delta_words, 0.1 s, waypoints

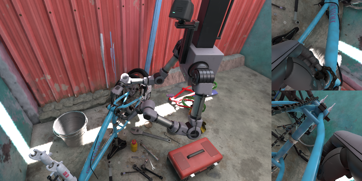R -160 889 924, -26 90 -34, -38 -42 -82, 0, tips 14 39 123, 21 49 125, 5 49 124, -11 41 60, -27 38 55. L -102 793 725, -90 0 44, 18 -92 36, 19, tips 16 -30 124, 22 -65 125, 5 -62 124, -12 -42 57, -28 -39 52. Base. Camera 1335, 1 64 77, 100 -1 0

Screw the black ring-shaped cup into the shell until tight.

R left 1 down 1 tipaway 0 open 1t501503499i500502500m500500500r500500500l500500500 L left 6 up 1 away 3 tipaway 0 close 2t499496499i500500501m500497501r500501503l500501502 B500499500
